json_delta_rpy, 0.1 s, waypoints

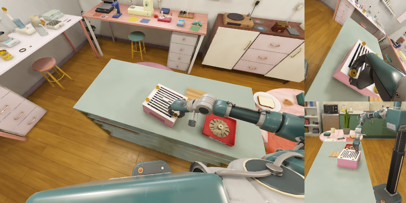R 391 -173 133, 1 0 -100, 60 80 0, 31, tips 15 24 124, 24 70 125, 7 70 125, -10 41 64, -22 40 58. Base. Head -5 58. Camera 121 -11 738, 53 -4 -85, -9 -100 0

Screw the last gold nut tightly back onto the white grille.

{"arm": {"position": {"x": -0.4, "y": 0.0, "z": -0.3}, "rotation": {"roll": 0.2, "pitch": -0.2, "yaw": 9.0}, "thumb": {"thumb_x": 0.1, "thumb_y": 0.1, "thumb_z": 0.0}, "index": {"index_x": 0.0, "index_y": 0.1, "index_z": 0.0}, "middle": {"middle_x": 0.0, "middle_y": 0.1, "middle_z": 0.0}, "ring": {"ring_x": 0.0, "ring_y": 0.0, "ring_z": 1.5}, "little": {"little_x": 0.0, "little_y": 0.5, "little_z": -0.4}}, "head": {"pan": 0.1, "tilt": -0.2}}
